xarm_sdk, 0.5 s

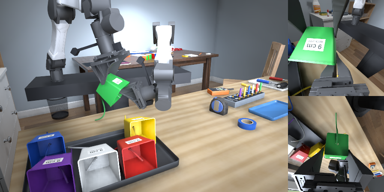R 430 -76 185, 11 24 -96, -82 57 5, 75. L 406 -30 127, -47 -83 -31, -88 44 15, 1. Camera 1145 -143 364, -90 26 -34, 29 96 -3
right.set_servo_cartesian([429.8, -76.2, 185.0, 176.8, 15.1, -125.9])
right.set_gripper_position(847)
left.set_servo_cartesian([406.2, -30.3, 127.3, 154.5, -70.2, -92.4])
left.set_gripper_position(11)

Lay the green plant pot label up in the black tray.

right.set_servo_cartesian([428.6, -74.7, 185.0, 176.4, 15.2, -126.1])
right.set_gripper_position(686)
left.set_servo_cartesian([406.7, -30.5, 127.5, 153.5, -70.1, -91.3])
left.set_gripper_position(0)
